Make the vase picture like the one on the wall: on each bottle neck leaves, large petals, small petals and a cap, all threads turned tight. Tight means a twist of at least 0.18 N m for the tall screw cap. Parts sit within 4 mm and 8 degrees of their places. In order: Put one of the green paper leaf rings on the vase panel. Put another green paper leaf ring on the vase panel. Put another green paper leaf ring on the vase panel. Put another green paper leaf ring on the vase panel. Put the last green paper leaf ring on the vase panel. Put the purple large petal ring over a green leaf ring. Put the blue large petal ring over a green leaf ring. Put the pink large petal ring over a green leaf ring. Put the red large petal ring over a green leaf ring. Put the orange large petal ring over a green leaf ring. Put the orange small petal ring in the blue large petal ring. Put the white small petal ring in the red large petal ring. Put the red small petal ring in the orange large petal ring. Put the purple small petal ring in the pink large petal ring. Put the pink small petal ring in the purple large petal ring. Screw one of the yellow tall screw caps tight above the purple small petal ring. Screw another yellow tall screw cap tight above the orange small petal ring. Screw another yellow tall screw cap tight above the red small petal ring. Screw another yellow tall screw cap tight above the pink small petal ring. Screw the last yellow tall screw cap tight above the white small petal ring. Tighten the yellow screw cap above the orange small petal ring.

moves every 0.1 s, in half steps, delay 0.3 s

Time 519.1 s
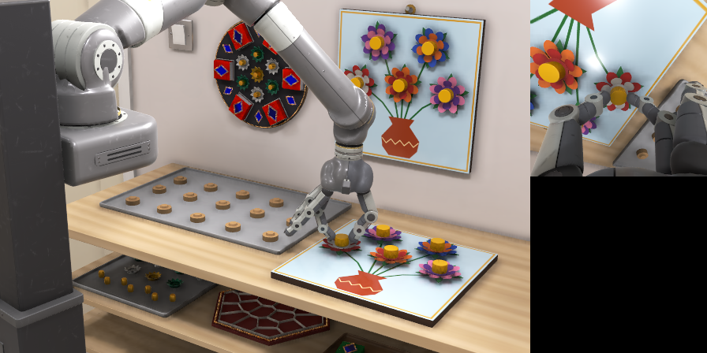C519 R545670647497600501402496519027t500474676i530613667m500524678r470610668e476533656

R498494499500496500500t500501500i500501500m500499500
R500494500500480500500t500499500i500501500m500501500
R500496500500460500500t500497500m500503500
R500498500500434500500t500496500m500504500
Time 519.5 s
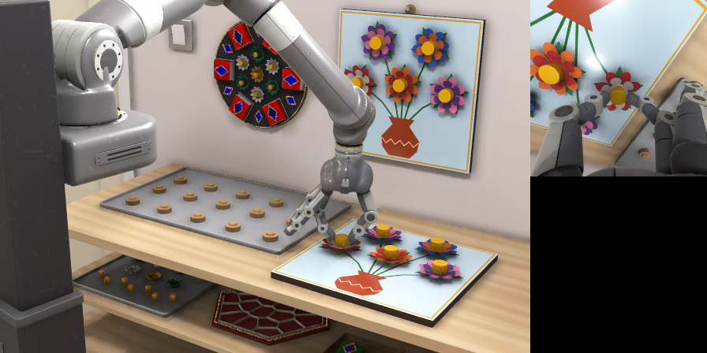C519 R545670647497600501402496519028t500473676i530612667m500524678r470610668e476533656

R500498500500412500500i500501499m500504500r500502499
R500498500500404500500i500507495r500508495
R500498500500402500500i500510492m500501500r500510492
R500498500500402500500i500509493r500509493
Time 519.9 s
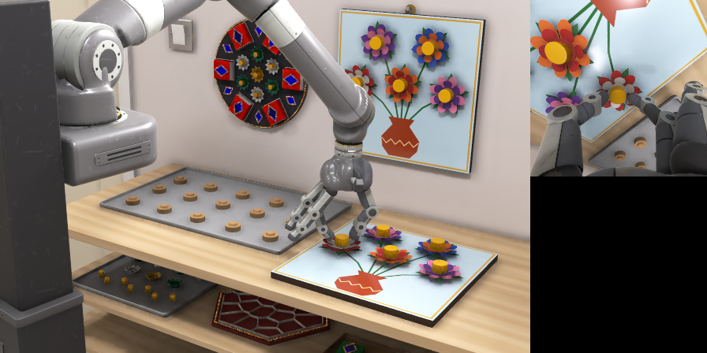C519 R544669647496600499402496479033t500470676i530613667m500527678r470610668e477530654

R500500500500402500500r500505496
R500500500502402501500i500504496
R499500497502404501500r500504496e526476460
R501500498500404500500i500503497
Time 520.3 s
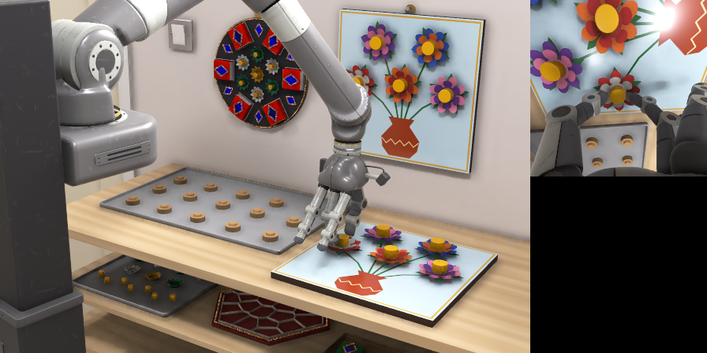C519 R545669647498600497445496417036t500469676i530621661m500529678r470619662e481525648

R500500500500402500500r500504496
R499498502500402500500r500503497
R500500500500404500500
R501500498500404500500
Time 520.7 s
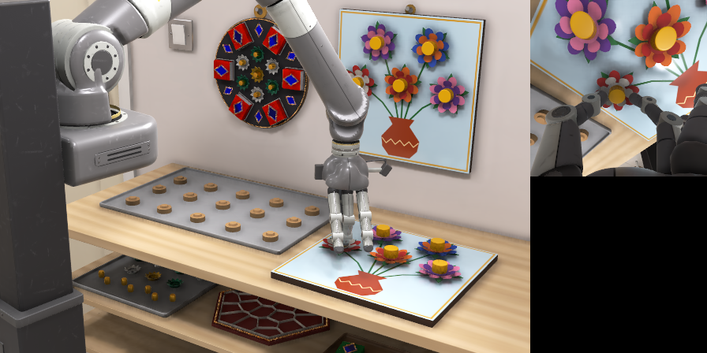C519 R545669647500600497518497402036t500469676i530624657m500529678r470621661e487520640

R501500498500402500500r500503497
R500500500502402501500
R498500499501402503500r500503497
R500498500500404500500r500503497e527496452
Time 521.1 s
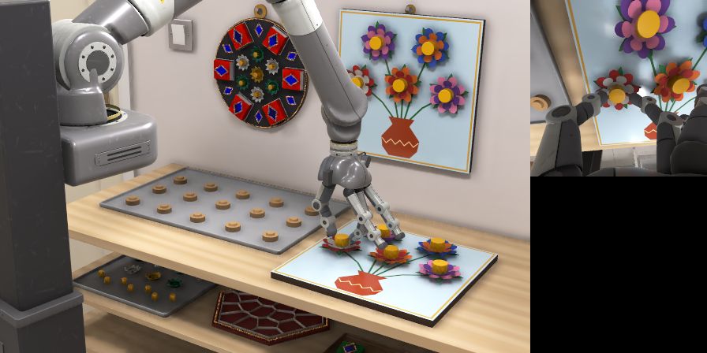C519 R545669647503600498581496442036t500469676i530624657m500529678r470620662e491517632

R500500500500404500500r500503497
R500500500500402500500r500503497
R500500500500402500500
R500502500499404502500r500505496
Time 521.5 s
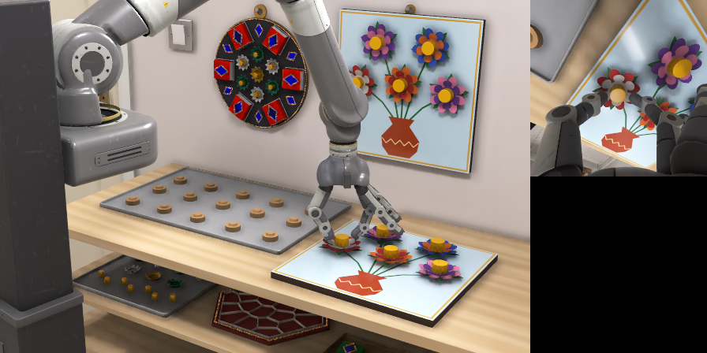C519 R545669647503600500599497515036t500469676i530624657m500529678r470617663e497515622

R500502500499404502500
R500504500500402500500r500506495
R498504499500406500500r500505496
R500504500500424500500r500505496
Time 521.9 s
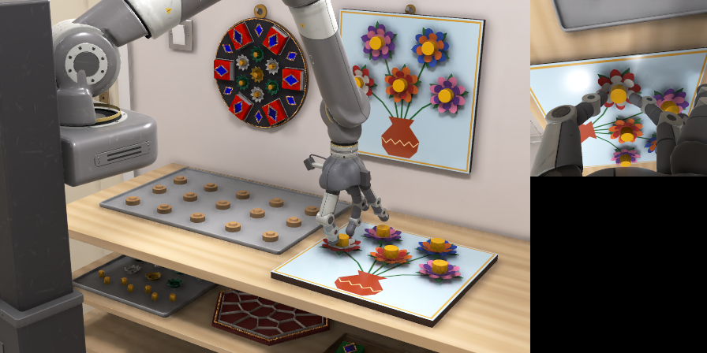C519 R545669647502600502561498579036t500469676i530624657m500529678r470617663e502516613

R500502500500446500500
R498502499500472500500
hold
Rr500502498
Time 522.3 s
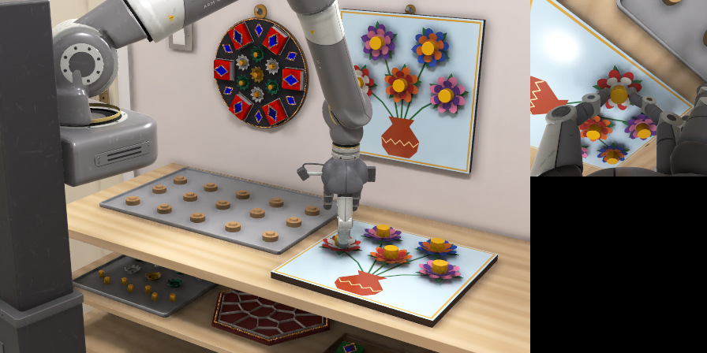C519 R545670647500600503500497600036t500469676i530624657m500529678r470623658e506519605

hold
Rt500505500m500495500r500502498
Rt500506500
Rt500506500m500495500
Rt500506500m500499500
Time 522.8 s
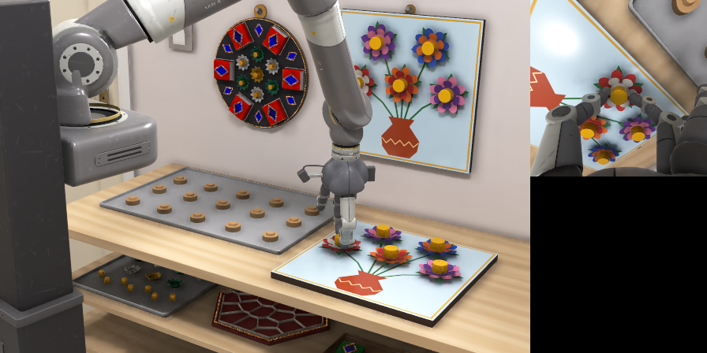C519 R545670647500600503492498600036t500469676i530624657m500528678r470623659e507519603

Rt500505498m500492497r500502498
Rt500514495i500494505m500478492r500499501
Rt500522490i500493506m500464484r500495504
Rt500525489i500492506m500461481r500492506
Rt500525489i500492506r500491507
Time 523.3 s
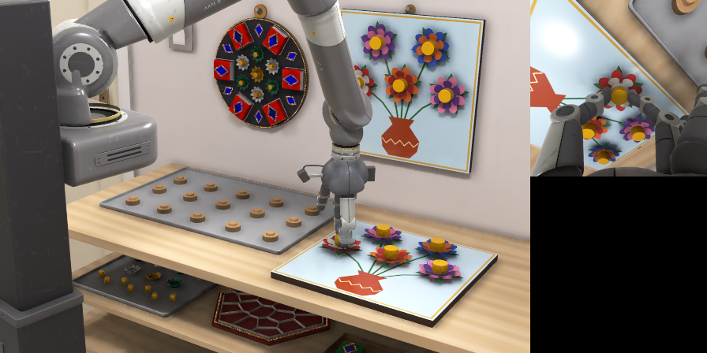C519 R545670647500600503493498600027t500475676i530624657m500525678r470622660e507519604

Ri500492506r500492506
Ri500492505r500492505
Ri500492505r500495503
Ri500492505r500496503
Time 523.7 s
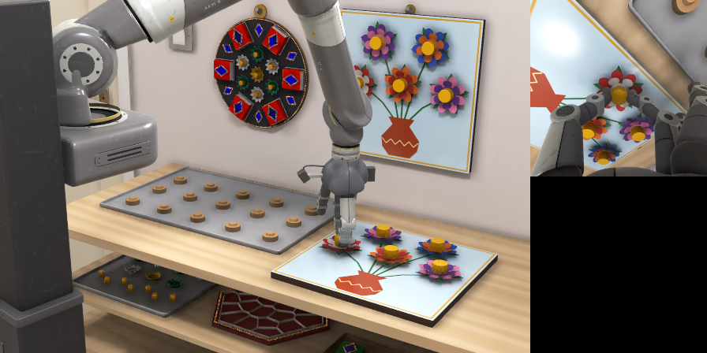C519 R545670647500600502493498600024t500476675i530614665m500524678r470613666e507519604

Ri500508495r500508494
Ri500514490r500511492
Ri500514490r500505496
Ri500512490r500506496
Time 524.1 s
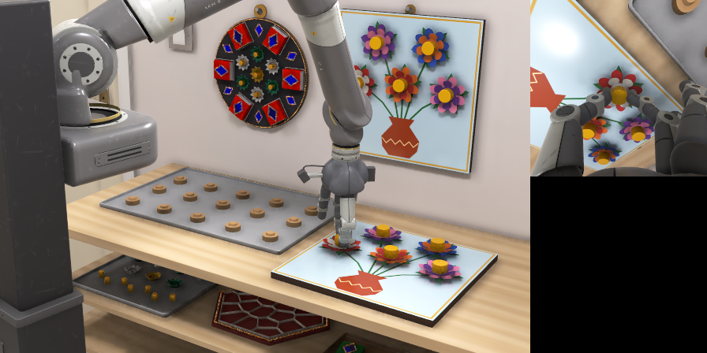C519 R545670647500600503493498600024t500476675i530605671m500524678r470608670e507519604

Ri500508493r500506496
hold
Rr500505496
hold
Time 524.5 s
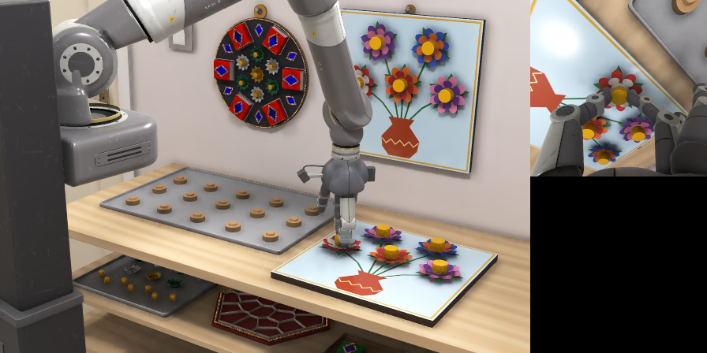C519 R545670647500600503493498600024t500476675i530622659m500524678r470612667e507519604

hold
hold
R500500500500524500500
R500500500500552500500
R500500500500576500500
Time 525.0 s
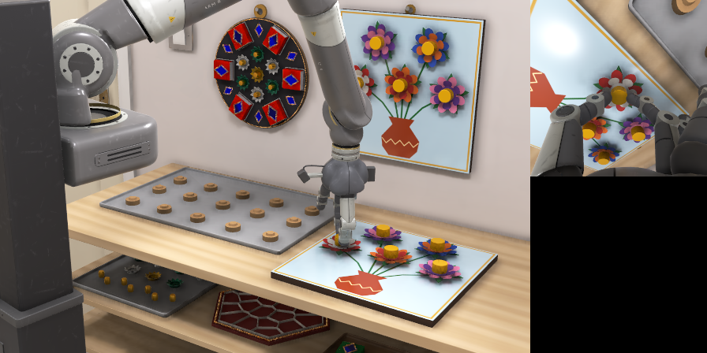C519 R545670647500600503493498600024t500476675i530626656m500524678r470619662e507519604

R500500500500592500500
R502500501500598500500
R502500501500600500500
R502500501500600500500
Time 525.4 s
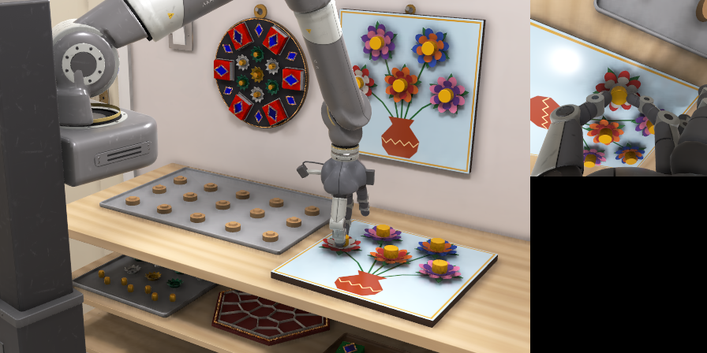C519 R545670647501600502538497593024t500476675i530626656m500523678r470619662e505518608

R502500501500600500500
R503500499500598500500
R503500499500598500500
R503500499498600499500
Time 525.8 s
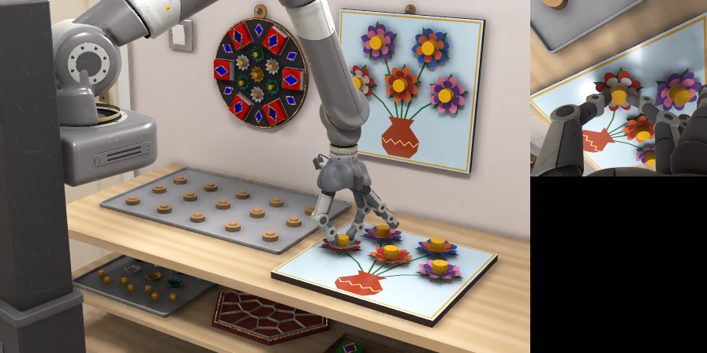C519 R544670647502600501592498539024t500476675i530626656m500523678r470619662e501517617

R503500497498600499500
R503500497500600500500e480506535
R503500497500600500500
R503500497498598499500
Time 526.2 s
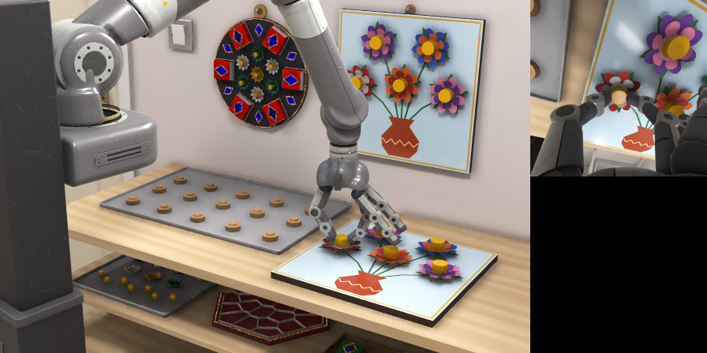C519 R544670647502600499593498463024t500476675i530626656m500523678r470619662e495517626

R501502496498598499500
R501502496498600499500
R501502496500600500500e481516532
R499504496500598500500
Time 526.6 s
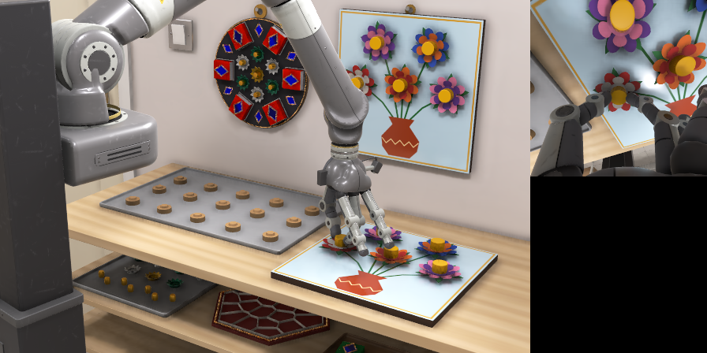C519 R545670647501600498541498409024t500476675i530626656m500523678r470619662e490519635

R499504496498596499500
R499504496498590499500
R499504496500578500500
R499502496499562502500
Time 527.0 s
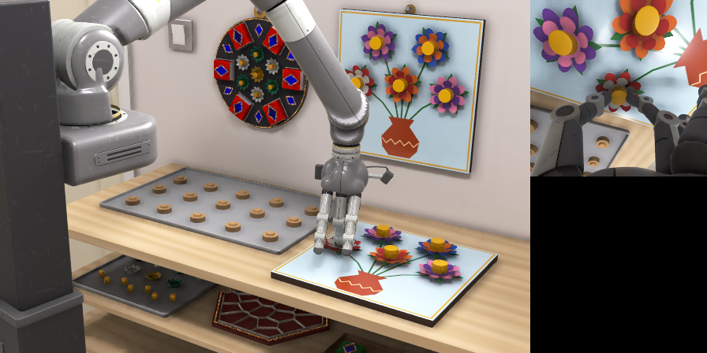C519 R545670647499600498465498406024t500476675i530626656m500523677r470619662e486523643

R499502496499548502500
R499504497500538500500
R499502497500530500500
R499502497500526500500
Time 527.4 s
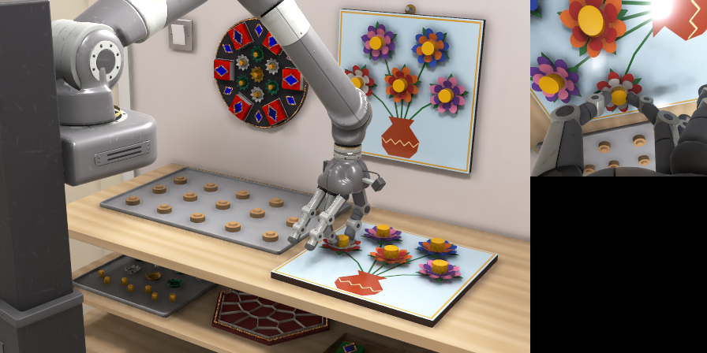C519 R545671647498600499421497439024t500476675i530626656m500523678r470619662e481527649

R499502497499526502500
R499502497499526502500
R499502497500526500500
R499502497500528500500
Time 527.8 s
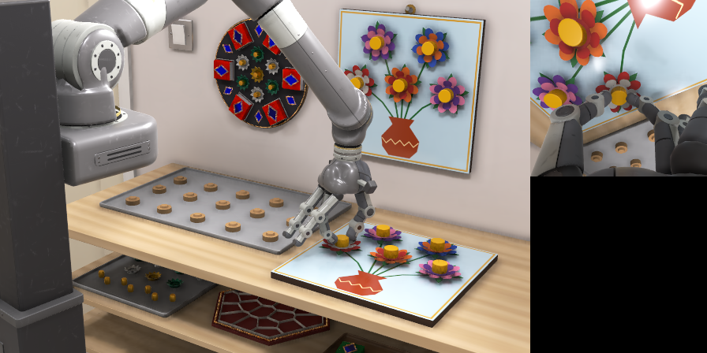C519 R545671647498600499408498460024t500476675i530626656m500523678r470619662e479529651

R498502499500526500500
R498502499500520500500
R498502499500514500500
R500500500500494500500
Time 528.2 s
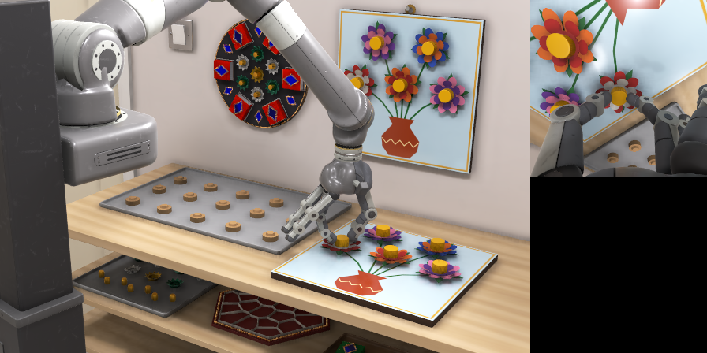C519 R545671647497600500402497480024t500476675i530626656m500523677r470619662e478530653

hold
hold
hold
hold
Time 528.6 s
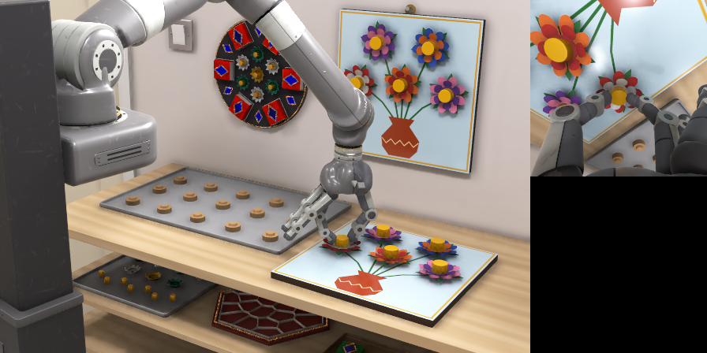C519 R545671647497600500402497483024t500476675i530626656m500523677r470619662e478531654

R500500500500512500500
R500502500500522500500
R500502500500524500500
R500502500500526500500
R500502500500528500500
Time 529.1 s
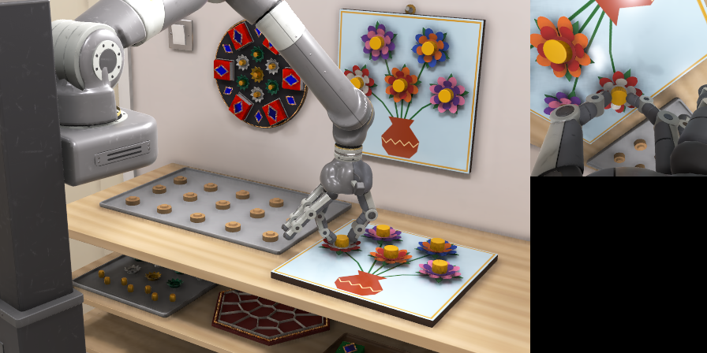C519 R545671647497600500401497488024t500476675i530626656m500523677r470619662e478531654

R500502500500526500500
R500502500500516500500
hold
hold
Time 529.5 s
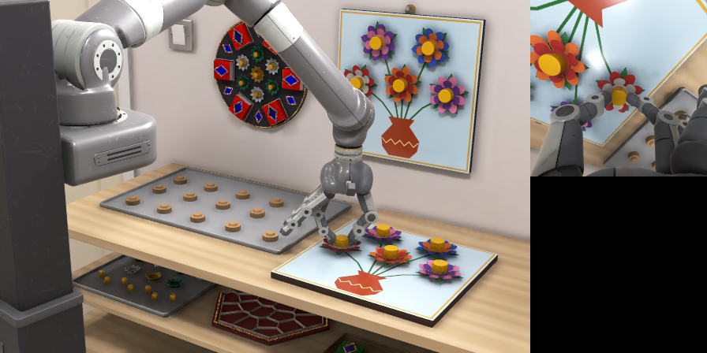C519 R545671647497600501400497507024t500476675i530626656m500523677r470619662e476533655

R500500500t500519493m500471488r500505495
R500498500t500506498m500490497r500502499
R500490500t500499500m500501500r500499501
R500478500t500498500m500502500
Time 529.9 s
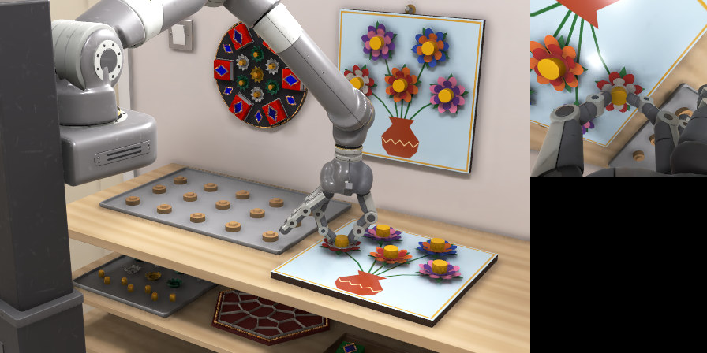C519 R545671647497600501401497511024t500476675i530626656m500523677r470619662e476533656

R506462500t500497500m500503500r500498502
R513456498500496500500t500495500m500504500r500499500
R530464497500476500500t500495500i500499501m500504500r500503497
R548474495500452500500r500505496
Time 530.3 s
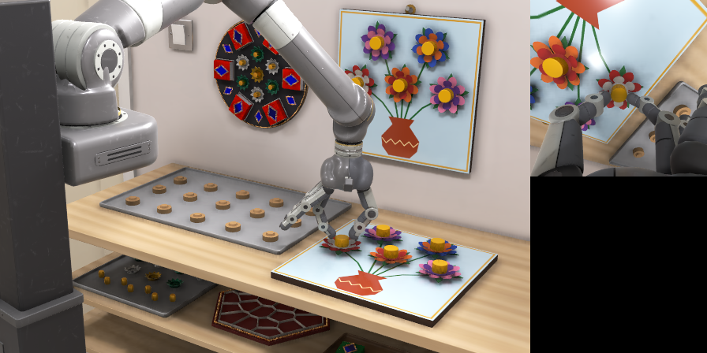C519 R545667647497600501401497512027t500474676i530626656m500525678r470620662e475532656

R557486494502428501500r500509493
R559494494504410501500m500501500
R559498494504402499500t500499500r500503497
R558498496503400499500r500501499
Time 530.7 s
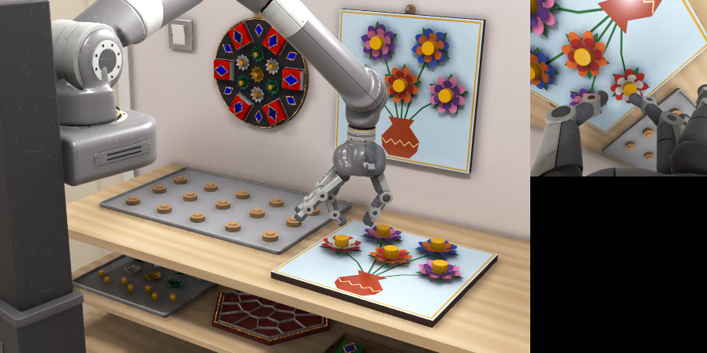C519 R553660647497600500401497485036t500469676i530625656m500529678r470619662e478528652

R558498496503402499500
R558500496504402499500
R559502494504402499500
R559500494504402499500
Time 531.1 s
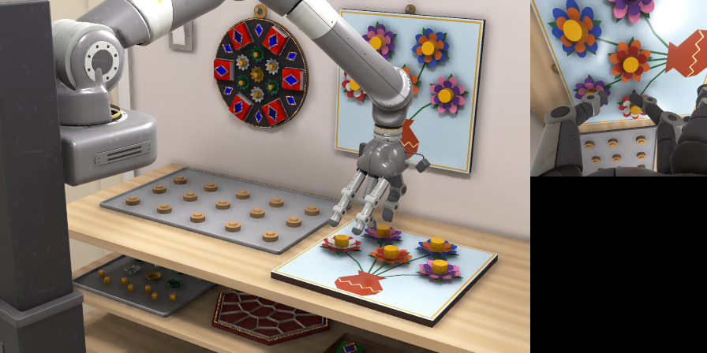C519 R566659646497600500439498421038t500469676i530625656m500529678r470624657e490529642

R558500496504400499500
R558502496504400499500
R558506496504402499500
R556508496504402499500
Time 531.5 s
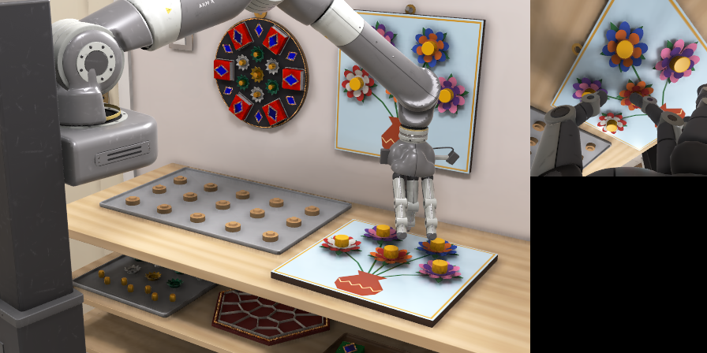C519 R579660644496600500512500401038t500468676i530625656m500529678r470624657e500534631

R548512495504404499500
R539516496505408497500
R526518498504426499500
R513516498503448499500
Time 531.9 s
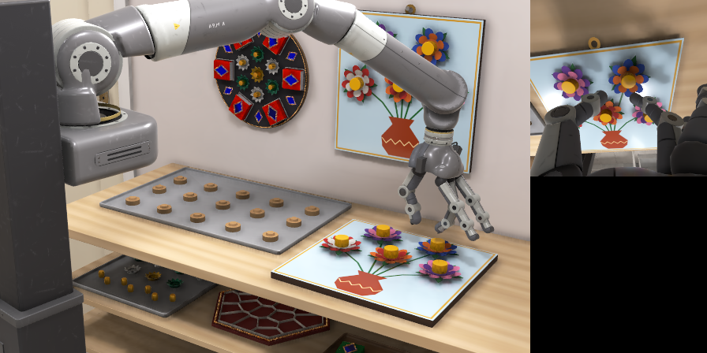C519 R592661643496600500578503438038t500468676i530625656m500529678r470624657e509545622

R504510501503472499500
hold
hold
R500500500500500500500
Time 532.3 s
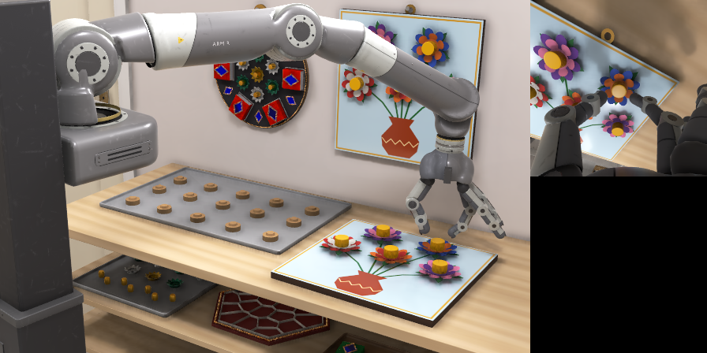C519 R597665643496600500599504483038t500468676i530625656m500529678r470624657e513556616

hold
hold
R500506500
R500514500t500503499i500498502m500495499r500499501
R500520500t500500501i500500501m500499500r500501500
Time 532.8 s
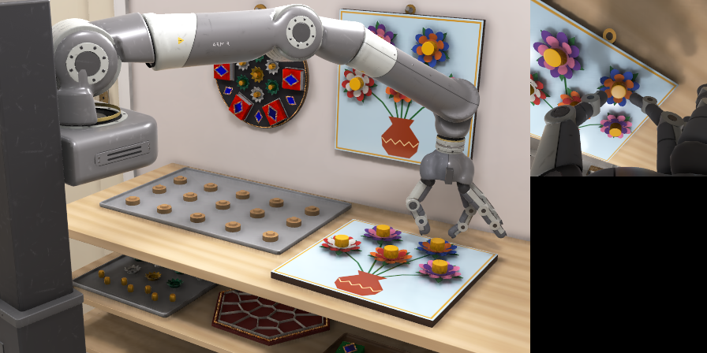C519 R597665643496600501599504485038t500468676i530625656m500529678r470624657e513556616

R500520500t500504499i500498502m500494498r500498502
R500516500t500500501i500501500m500501500r500500499
R499512502
R499508502498500499500t500499500m500503501r500504497
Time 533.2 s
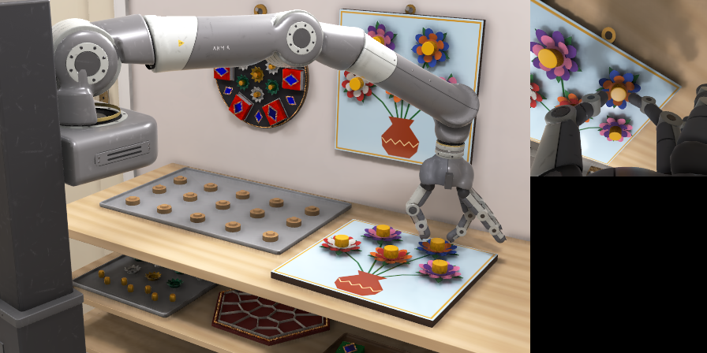C519 R597668643496600501599504485035t500469676i530624657m500527678r470625657e513559616

R500504500r500503497
Rr500504496
Rr500502498
Rr500501499
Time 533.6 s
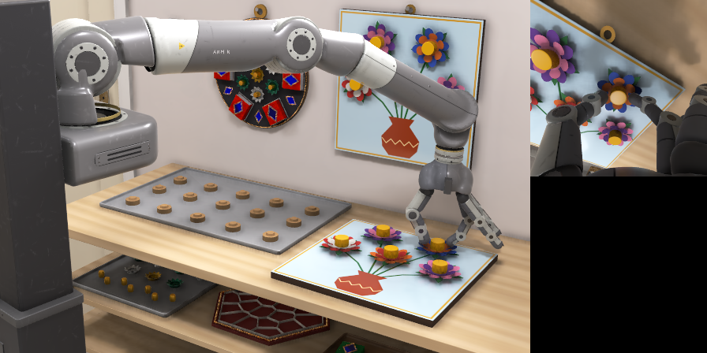C519 R597670643496600500599504485035t500470676i530624658m500528678r470623659e513562616

hold
Rt500504500m500497500
Rm500496500
Rt500504500
Rt500501500m500496500
Rt500499500m500496500
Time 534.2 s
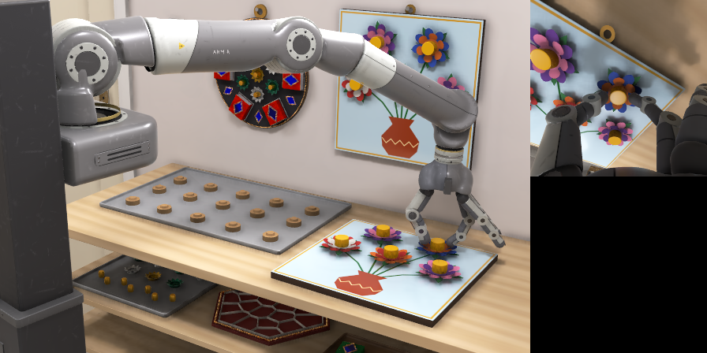C519 R597670643496600500599503485032t500471676i530624658m500527678r470624657e513562616

Rt500501500m500500501
Rt500510497i500499501m500487495r500497503
Rt500520493i500496504m500473488r500493506
Rt500526490i500492507m500464482r500493506
Ri500491507r500492506
Ri500492506m500464483r500492506
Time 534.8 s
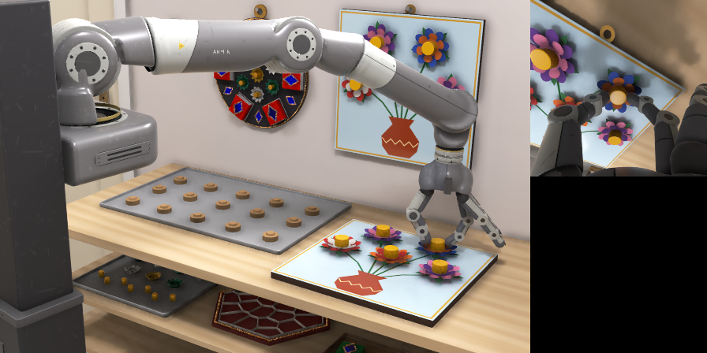C519 R597670643496600500599503485027t500473676i530623658m500523678r470624657e513562616

Rt500524490i500492506r500492506
Ri500492505r500492505
R500500500501502498500r500492505
R500502500501512498500r500492505
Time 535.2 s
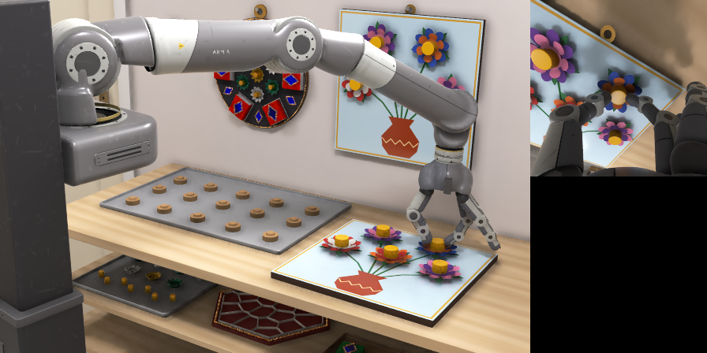C519 R597670643496600500599504485023t500475675i530614666m500522677r470615665e513562616

R500502500500522500500i500495503r500492505
R500504500500526500500i500494503m500464482r500493504
R500504500500528500500
R500504500500530500500i500496502
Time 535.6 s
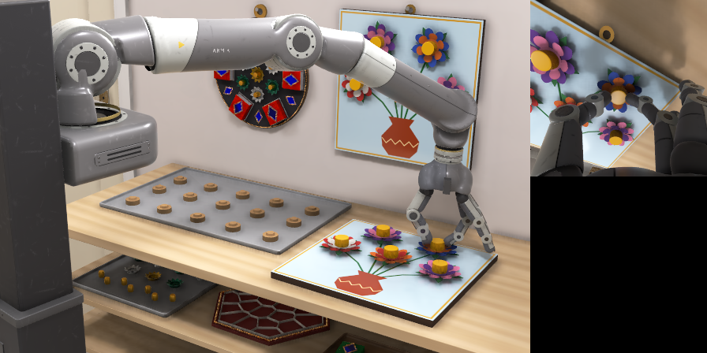C519 R597670643497600500598503481023t500475675i530606671m500522677r470605671e513561616

R499506496500528500500i500496502
R499506496500516500500
R497506495498506499500
hold
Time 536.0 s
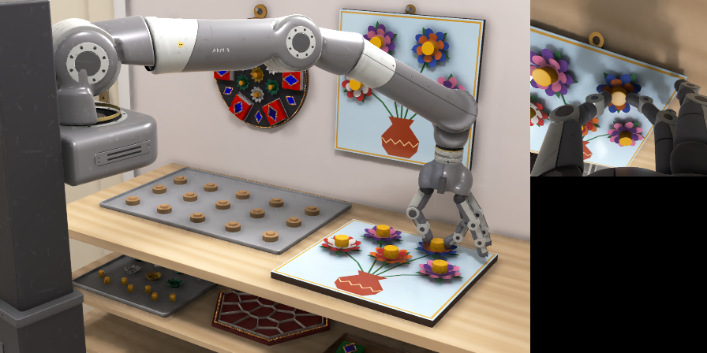C519 R597670644497600501592504462023t500476675i530600674m500522677r470598675e513561616

Ri500498500m500463482r500499500
R497506495500504500500
R499506496500514500500
R499508496498524499500t500522491r500497501
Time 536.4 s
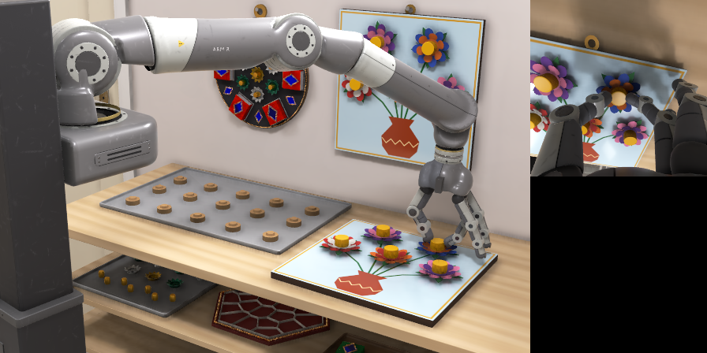C519 R597670644497600502590503456023t500476675i530597676m500522677r470598675e513561617

R499508497498528499500
R499508497498526499500
R499510497498516499500
hold
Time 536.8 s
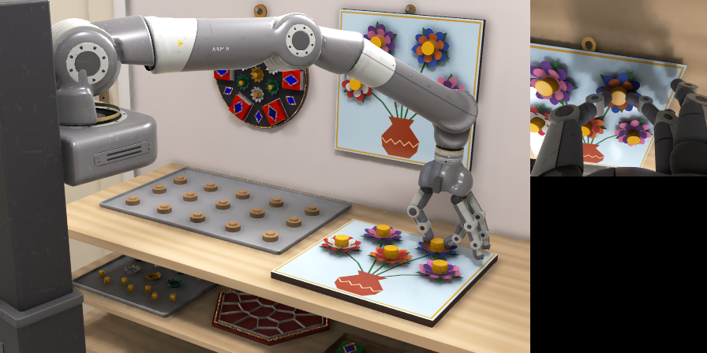C519 R597670643497600502585504448023t500476675i530595676m500522677r470596676e513561617

hold
R497506497499502502500t500517494m500472488
R497500497t500506498m500490497
R496492499t500498500m500502501
